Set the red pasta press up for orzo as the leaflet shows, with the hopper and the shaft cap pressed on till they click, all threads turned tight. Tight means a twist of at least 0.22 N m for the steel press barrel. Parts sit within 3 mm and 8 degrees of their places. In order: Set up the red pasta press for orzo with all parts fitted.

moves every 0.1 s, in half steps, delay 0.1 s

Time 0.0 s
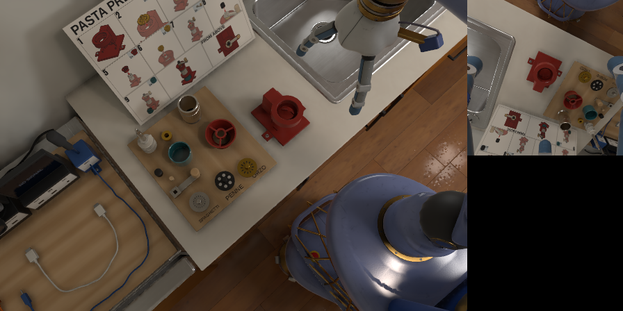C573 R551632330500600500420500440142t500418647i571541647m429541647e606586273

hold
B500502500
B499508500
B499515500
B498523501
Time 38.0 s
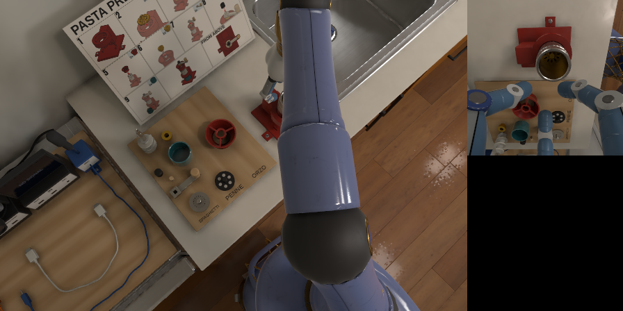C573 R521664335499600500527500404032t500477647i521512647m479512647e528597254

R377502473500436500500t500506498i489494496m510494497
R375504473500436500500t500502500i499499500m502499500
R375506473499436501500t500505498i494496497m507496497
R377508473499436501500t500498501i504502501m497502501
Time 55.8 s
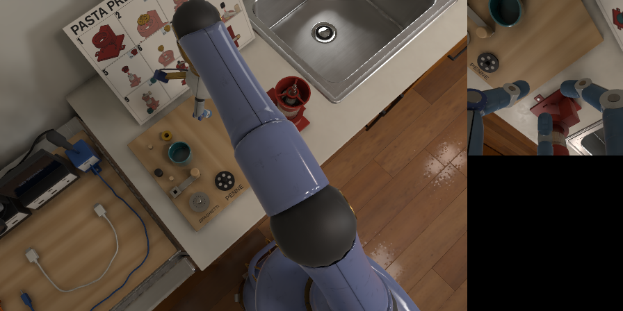C573 R484672330501600500544500590041t500471646i525514646m475515646e522603260

R386564484500484503500t500503500i495497499m504497499
R396568485500486503500t500495502i506504503m494503503
R413574487501488501500
R445572492
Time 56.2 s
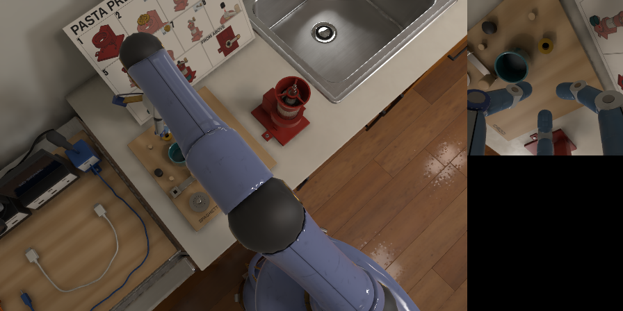C573 R461686326501600499535500594034t500474646i521512646m478512646e510615264

R474562498500496503500
R494536500
Ri501500500
hold
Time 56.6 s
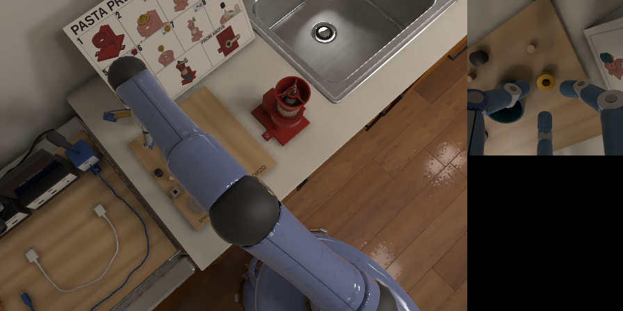C573 R455697325500600499532501595039t500472646i524514647m476514647e507618265

hold
R500520503
R500542503t500502500i497498500m503498500
R499550501503500500500t500504500i495497500m505497500
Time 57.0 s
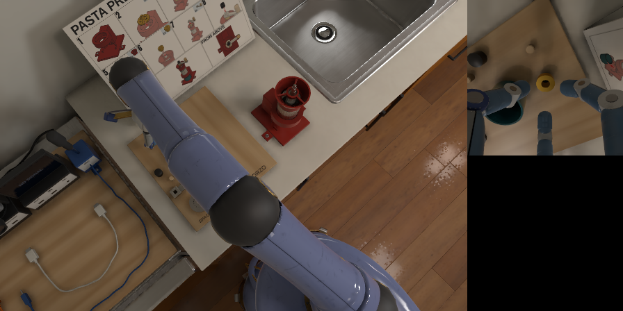C573 R455701325500600499532501595039t500472646i524514647m476514647e506619266

R500542500t500504500
R500524500t500504500i495497500m505497500
Rt500504500i495497500m505497500
Rt500504501i495497500m505497500
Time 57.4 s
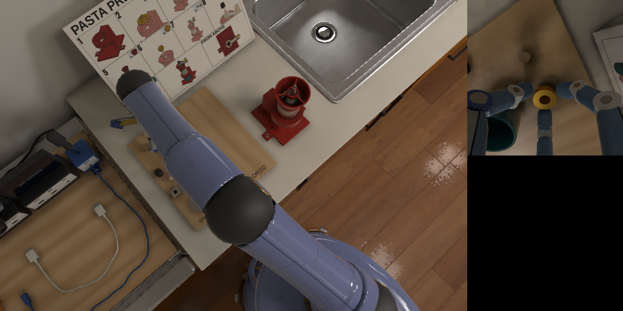C573 R455707326500600501532499595027t500478646i518510647m482510647e505620266

Rt500504500i495497499m506497499
Rt500501500i498499499m503499499
Rt500506497i491495496m509495496
Rt500511494i485492491m515491491
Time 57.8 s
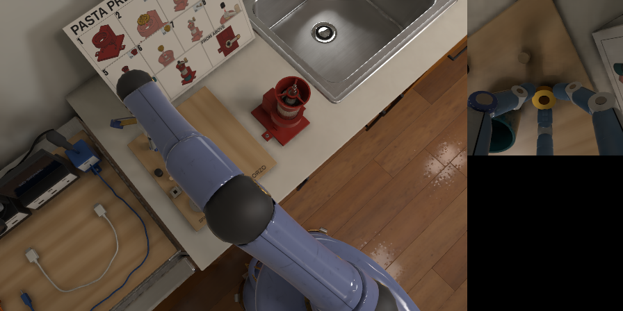C573 R455707326500600501532499595023t500479647i516509647m484509647e505620266

Rt500514493i481490489m519489489
R501494499
R503468500i483491490
R510436501
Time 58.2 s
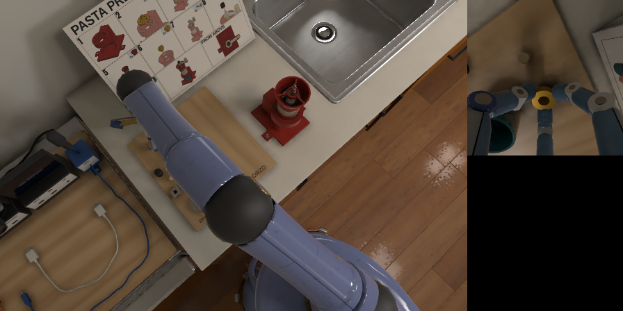C573 R455704325500600501532499595020t500480646i515508646m485509647e506619265

R533414506
R563406509
R592412515
R611422516
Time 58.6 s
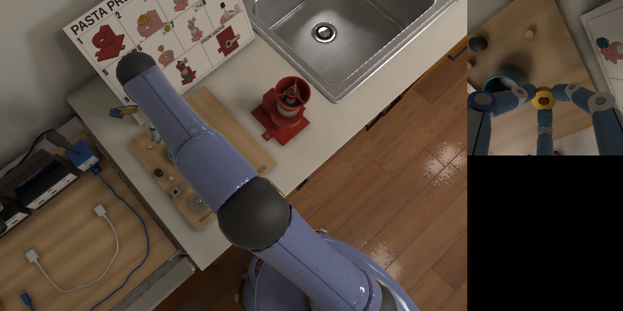C573 R467686327500600501532499595020t500480646i515508646m485509647e515609263

R618430517e560450482
R619432519497500497500
R618432517
R619432519499498499500
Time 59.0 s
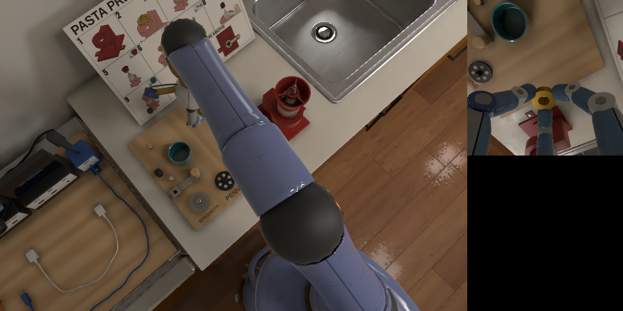C573 R492672331500600500532500595020t500480646i515508646m485509647e528599259

R621432517
R621432517
R621438520
R618448520
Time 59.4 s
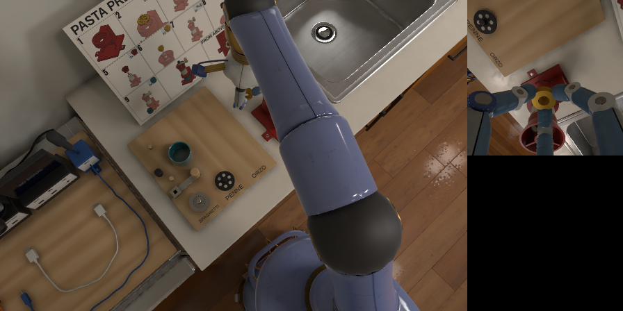C573 R514659335499600501531500595020t500480646i515508646m485509647e540594257

R600466516
R573482510
R538494506
R514498502499500499500
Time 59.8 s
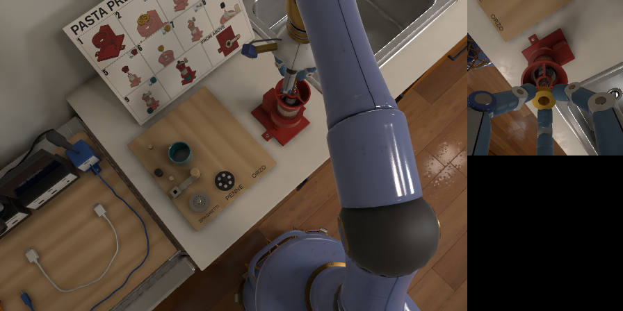C573 R532653338499600500531500595020t500480646i515508646m485509647e545593257

hold
Ri483491491m517489489
R499502499
R500516500
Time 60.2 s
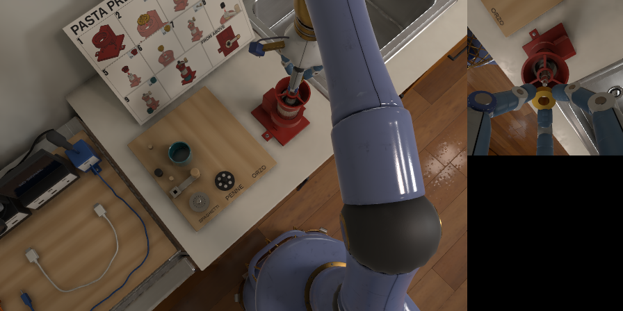C573 R533653338500600500531500595020t500480646i515508646m485508646e545593258

R499530501
R499534501
R500532500
R500534500
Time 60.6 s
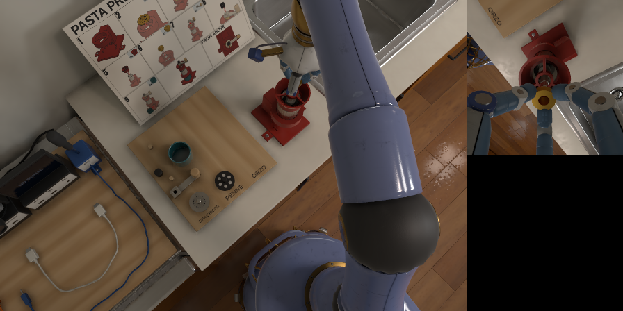C573 R533660338500600499531501595020t500480646i515508646m485508646e544593258

R500538500
R497536500
R499528499
R500516500
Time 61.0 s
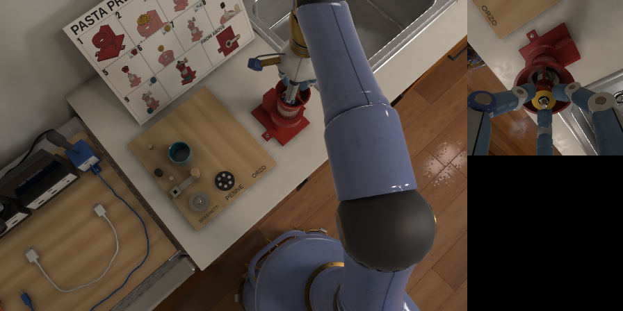C573 R533667338500600500531500595020t500480646i515509646m484509646e544594259

hold
hold
hold
hold
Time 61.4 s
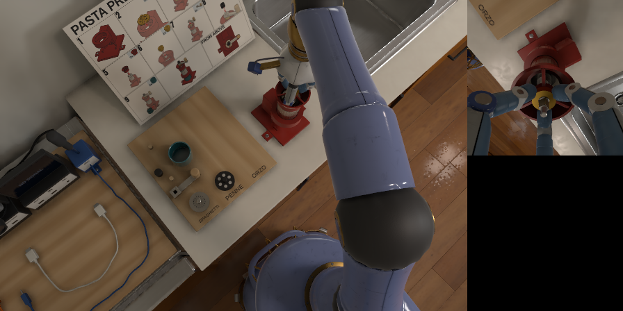C573 R533668338500600500531500595020t500480646i515509646m484508646e543594259

hold
R499498499t500507497i492495496m509495496
Rt500499500i499500500m501500500
Ri501500500m499500500
R500494500t500498500i501500500m499500500
R500470500t500498500i502501500m499500500
R500446500t500501499i499500499m501499499
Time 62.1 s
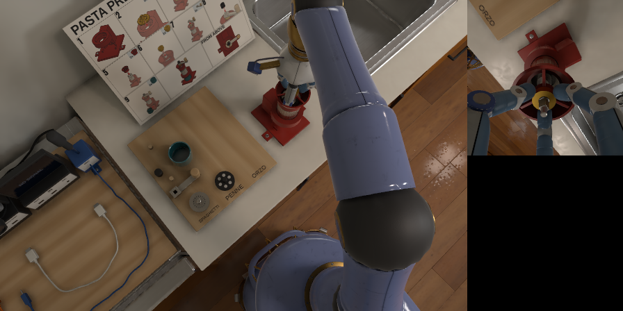C573 R532665338500600500531500595025t500478646i517510647m482510647e544594258

R497438497500498500500t500496500i504503500m496502499
R490446493500492500500t500497501i505503500m496503500
R468466478500478500500
R446488464500464500500i503501500
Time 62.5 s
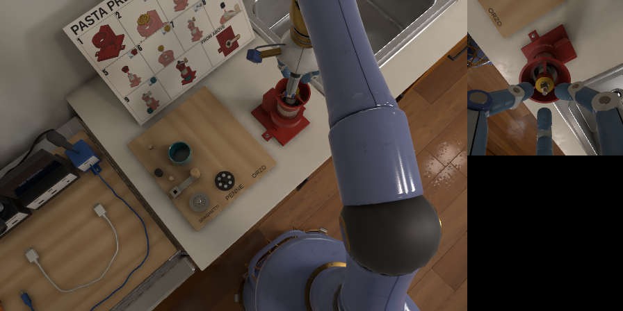C573 R531655337500600500527500596032t500475646i520512647m479511646e545592256

R432514453499456499500t500499500i502500500m499501500
R426536450499450499500
R419554446499446501500i501500500
R413564444499442501500
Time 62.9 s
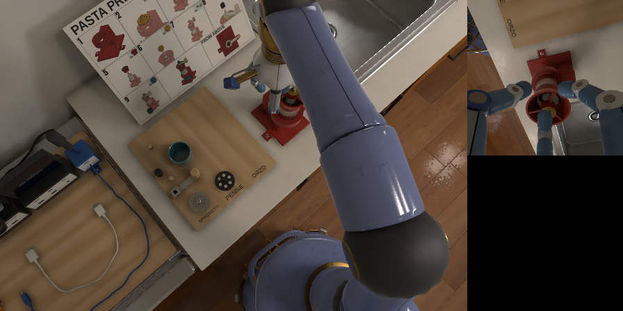C573 R516660327501600500493500600035t500474647i522513647m478512647e544591251

R412568442500442500500
R412570442500442500500
R413570441499442501500
R413570441500442503500
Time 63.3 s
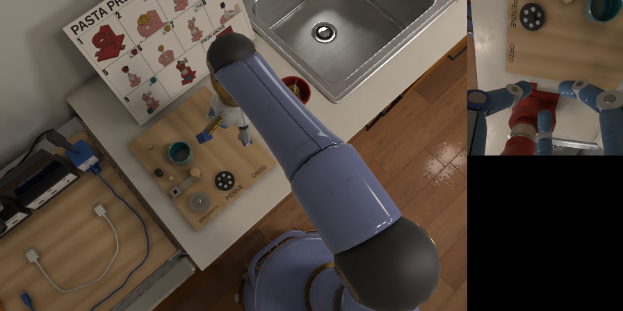C573 R496676313501600500448501585036t500474647i523513647m478513647e540592249

R415568442500442503500
R419562443499446501500
R435550456499456501500e462514500
R452536469501468501500
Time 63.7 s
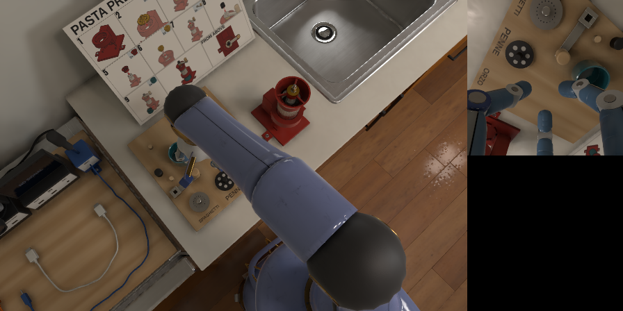C573 R480688302501600500421501562036t500474647i523513647m478513647e532594250

R477518484501484501500
R494506495
hold
hold
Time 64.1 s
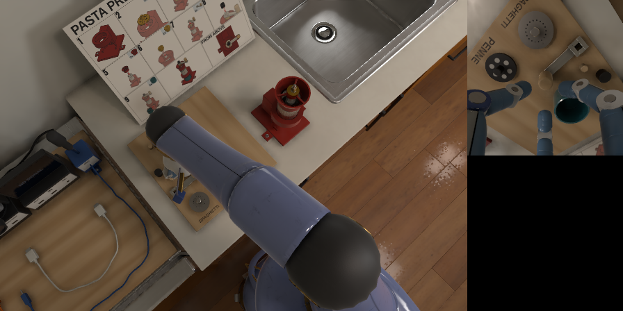C573 R476692299500600500415500553036t500474647i523513647m478513647e530595249

R500524500
R499548499499500501500t500503500i497499500m503499500
R497556500t500505500i496498500m504498500
R500548500t500505500i496498500m504498500
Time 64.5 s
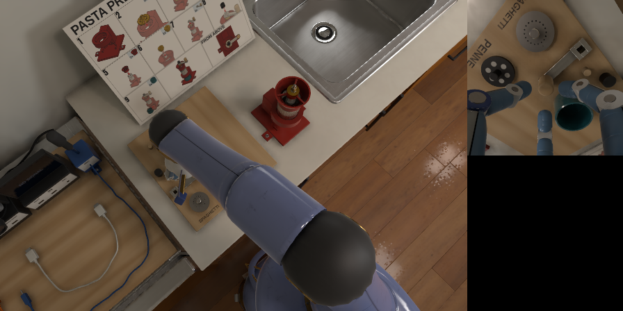C573 R476700299500600500415500553031t500476647i521512647m480512647e527597251

R501528501t500505500i496497500m504497500
Rt500505500i496497500m504497500
Rt500505500i496497500m504497500
Rt500505500i495498500m505498500
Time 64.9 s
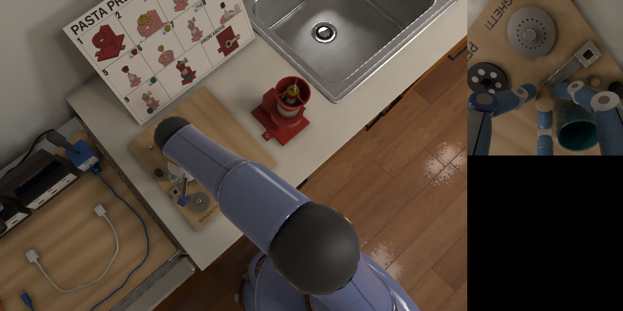C573 R476703299500600500415500553022t500482647i517509647m483509647e526598252

Rt500501500i495498500m501500500
Rt500505498i493497497m507496497
Rt500516491i481489487m520488487
Rt500521488i475486482m527485482
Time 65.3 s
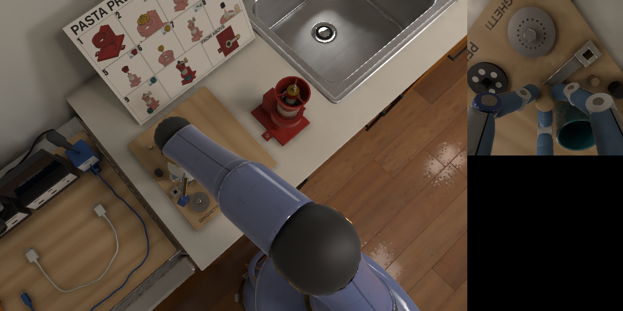C573 R476703299500600500415500553016t500485646i513508646m485508647e526598252

Rm526485482
Ri477487484
R500494500m525485483
R503470500
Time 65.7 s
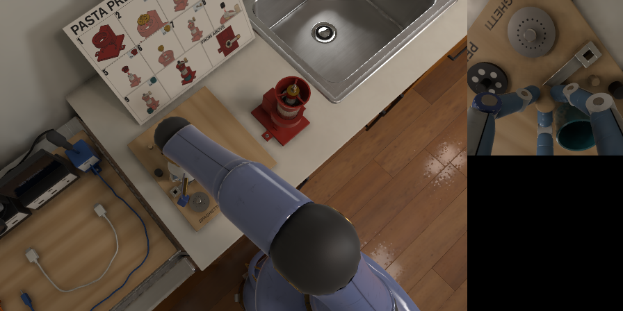C573 R476703299500600500415500553015t500485646i513508646m486508646e526598252

R507442504
R526418519
R549410535t500520489i476486482m526484481
R571412550t500523487i473484479m529483478
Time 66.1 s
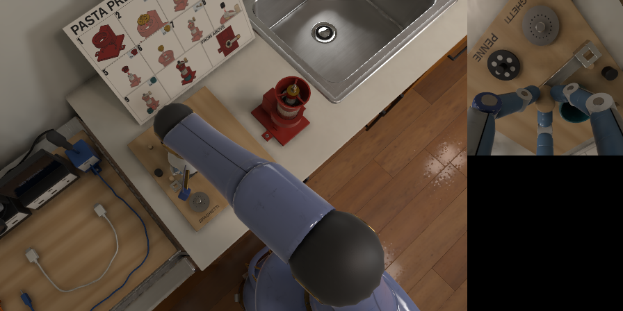C573 R481688303499600500415499553015t500485646i513508646m485508646e534594249

R583418558t500525485i470482476m532481475
R586420561t500526484i469482475m533481473
R586422561
R586422561
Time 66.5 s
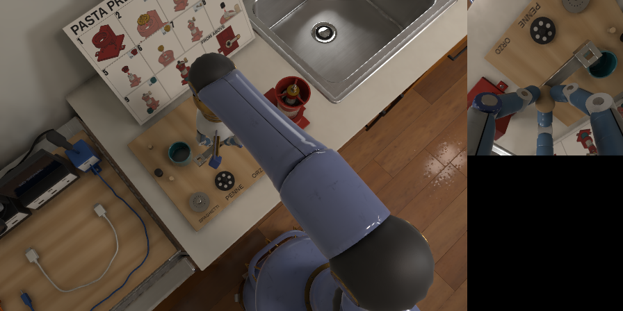C573 R498671315499600500415499553015t500485646i513507646m486508646e542591249

R587422562
R588424561500502497500
R590430562
R594444566
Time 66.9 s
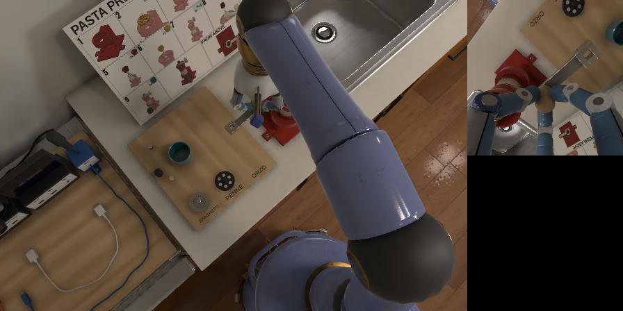C573 R519653330499600500416500554015t500485646i513507646m486508646e546591253

R599458570
R602480573
R597496569
R578508557
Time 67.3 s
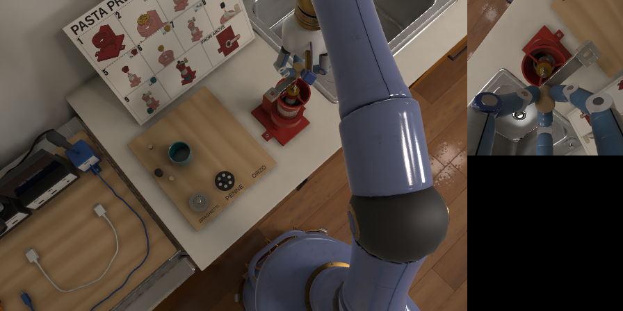C573 R540650345499600499416500554015t500485646i513507646m486508646e548595264

R558512540
R530508520
hold
hold
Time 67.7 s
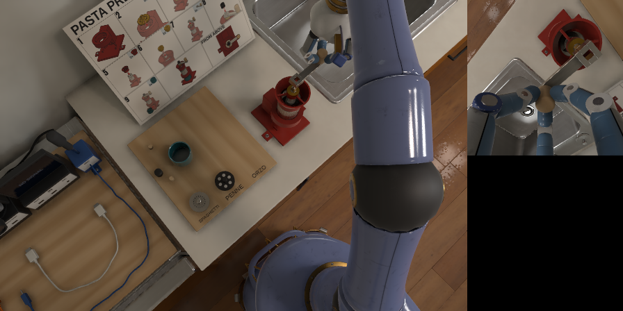C573 R545651349500600500416500554015t500485646i513507646m486508646e549597269

R497500500501500499500
hold
R500500500
R503512500500506500500
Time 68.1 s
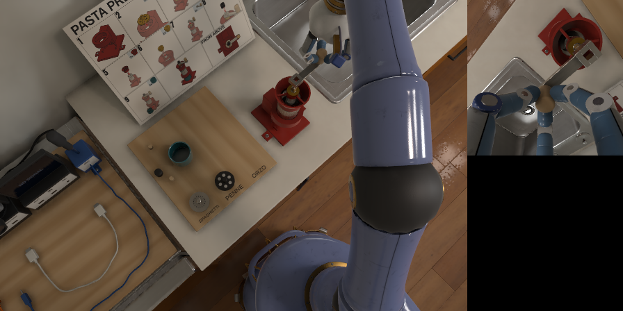C573 R545651349500600500416500554015t500485646i513507646m486508646e549597268

R504524498500510500500
R501526499500508500500
R501522499
R500520500
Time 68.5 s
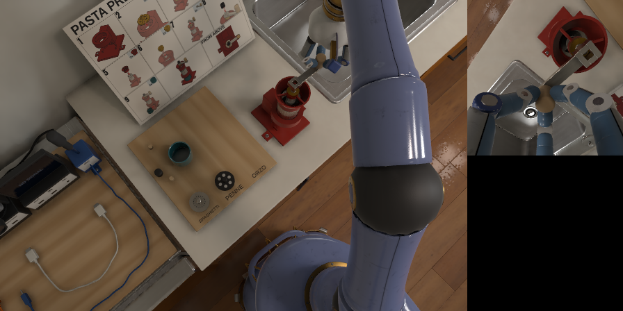C573 R546657349500600500419500558015t500485646i513507646m486508646e549597268

R500518500
R500510500
Rm532480473
R500500500
